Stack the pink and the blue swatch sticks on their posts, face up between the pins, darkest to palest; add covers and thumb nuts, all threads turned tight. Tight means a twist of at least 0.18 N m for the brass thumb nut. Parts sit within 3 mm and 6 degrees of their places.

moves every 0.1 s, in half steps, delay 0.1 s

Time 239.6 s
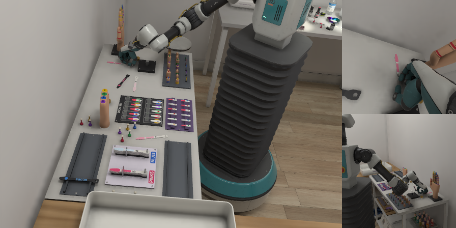C539 R468715607503600498416503553004t518533606i518561608m506544574r490540566l478539559e546664652

R495500478
R492500468
R490500458
R487500453
R486500445
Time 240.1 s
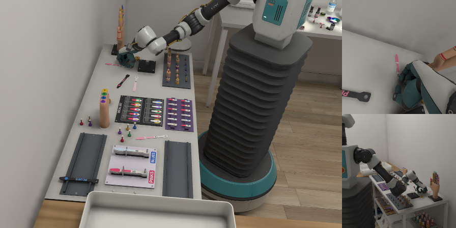C539 R466716601503600498416503554004t518533606i518561607m506544574r490540566l478539559e546669643

R484500441i499500501
R483500439
R483500439
R485500443
R488500449i499501501
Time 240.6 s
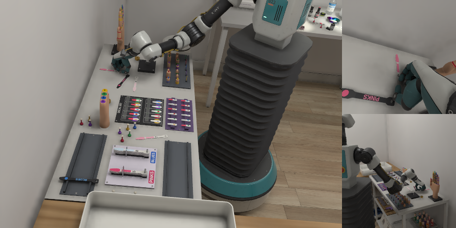C539 R461715587503600498416503554004t518533606i518561607m506544574r490540566l478539559e546674623

R490500454
R492500462i499501502
R495500474
R497500484
hold
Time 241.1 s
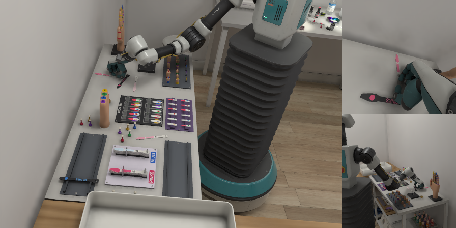C539 R458715576503600498416503554004t518533606i518561608m506544574r490540566l478539559e544673610

hold
hold
R504486500500496500500
R504472498500488500500
R500462500501468502500i500500499
